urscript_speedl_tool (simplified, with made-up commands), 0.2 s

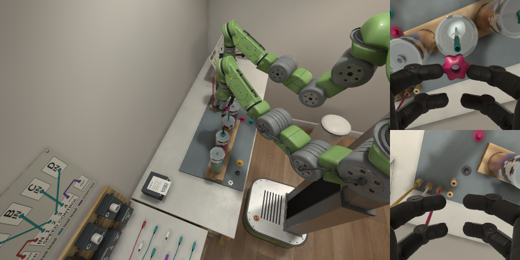R 140 680 891, 0 100 0, 1 0 -100, 17, tips 18 -16 130, 18 16 131, -18 17 131, -18 -17 130. L 94 716 656, 0 100 0, -67 0 -74, 23, tips 18 19 131, 18 -20 131, -18 -15 129, -18 15 129. Base. Camera 1022, -7 81 58, 100 8 0

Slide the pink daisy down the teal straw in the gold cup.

right: speedl(in_tool([0.000, 0.000, 0.000, 0.00, 0.00, 0.00]), a=5)
right: rq_move(221)
right: set_thumb([0.000, 0.000, 0.000])
right: set_index([0.000, 0.000, 0.000])
right: set_middle([0.000, 0.000, 0.000])
right: set_ring([0.000, 0.000, 0.000])
left: speedl(in_tool([0.036, 0.004, 0.003, 0.00, 0.00, 0.00]), a=5)
left: rq_move(240)
left: set_thumb([0.000, 0.000, 0.000])
left: set_index([0.000, 0.000, 0.000])
left: set_middle([0.000, 0.000, 0.000])
left: set_ring([0.000, 0.000, 0.000])
set_base([0.000, 0.000, 0.00])
